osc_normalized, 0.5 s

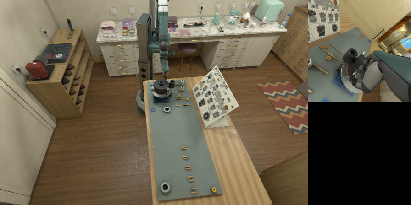R 202 -499 1077, 0 0 -100, 25 -97 0, 4, tips 18 33 106, 18 60 108, 7 43 68. Base. Camera 317 -1447 1921, -14 61 -78, 98 21 0

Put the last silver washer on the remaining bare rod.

[0.004, -0.001, -0.029, 0.000, 0.000, 0.000, 0.98, 0.000, 0.000, 0.000, 0.000, 0.000, 0.000, 0.000, 0.000, 0.000, 0.000, 0.000, 0.000]
